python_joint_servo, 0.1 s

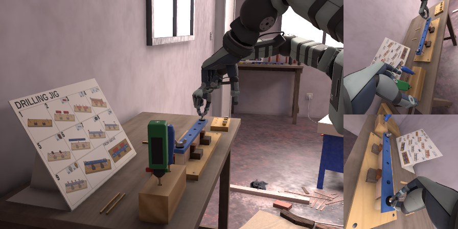R joints 112 55 62 90 41 -19 -94, 562 -252 112, 2 2 -100, 67 74 2, 6, tips 13 25 104, 13 50 105, 5 37 54, -9 36 47. L joints 160 74 58 115 77 -24 -74, 415 318 285, 1 0 -100, -86 51 -1, 48, tips 13 2 105, 12 -80 106, 5 -36 62, -9 -34 55. Torso joints 717. Base. Camera 303 1098 432, 27 -94 -23, -96 -27 0
right.servo_j([1.962, 0.955, 1.087, 1.570, 0.723, -0.330, -1.633])
right.gripper.move(0.006)
right.move_thumb(0.013, 0.025, 0.104)
right.move_index(0.013, 0.050, 0.105)
right.move_middle(0.005, 0.037, 0.054)
right.move_ring(-0.009, 0.036, 0.047)
left.servo_j([2.798, 1.299, 1.008, 2.004, 1.352, -0.417, -1.290])
left.gripper.move(0.048)
left.move_thumb(0.013, 0.002, 0.105)
left.move_index(0.012, -0.080, 0.106)
left.move_middle(0.005, -0.036, 0.062)
left.move_ring(-0.009, -0.034, 0.055)
torso.move(0.717)
base.move(0.000, 0.000, 0.000)

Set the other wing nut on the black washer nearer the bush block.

right.servo_j([1.951, 0.954, 1.082, 1.568, 0.711, -0.324, -1.636])
right.gripper.move(0.000)
right.move_thumb(0.014, 0.038, 0.101)
right.move_index(0.015, 0.038, 0.101)
left.gripper.move(0.047)
left.move_thumb(0.013, 0.002, 0.104)
left.move_index(0.012, -0.080, 0.105)
